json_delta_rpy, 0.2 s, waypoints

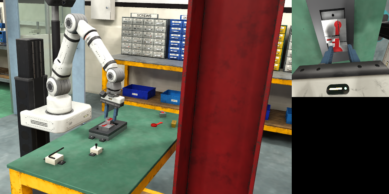R 480 -116 72, -12 1 -99, -99 1 12, 39. Base. Camera 1186 -1329 573, -38 89 -27, 91 40 5

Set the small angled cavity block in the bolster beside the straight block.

{"arm": {"position": {"x": -1.2, "y": -0.1, "z": -4.0}, "rotation": {"roll": -0.1, "pitch": -4.2, "yaw": 0.0}, "grip": 0.00}, "base": {"forward": 0.1, "left": 0.0, "turn_left": 0.0}}
